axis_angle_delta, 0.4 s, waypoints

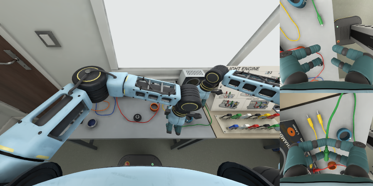R 442 -336 100, 0 0 -100, -98 19 0, 0, tips 19 -4 106, 19 6 106, -19 11 107, -19 -11 107. L 299 -156 126, 0 0 -100, -98 18 0, 23, tips 19 20 109, 19 -20 109, -19 -20 109, -19 19 109. Base. Head 0 52. Camera 128 -2 592, 61 0 -79, 0 -100 0

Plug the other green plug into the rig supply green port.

right position: 0.1 1.9 0.0; thumb: 0.0 1.2 -1.0; index: 0.0 -1.8 -1.8; middle: 0.0 -2.0 -1.8; ring: 0.0 2.0 -1.8
left position: 0.0 -0.1 0.0; gripper: 2.3; thumb: 0.0 0.0 0.0; index: 0.0 0.0 0.0; middle: 0.0 0.0 0.0; ring: 0.0 0.0 0.0
base: -0.1 -1.7 0.0
head: -0.1 0.0
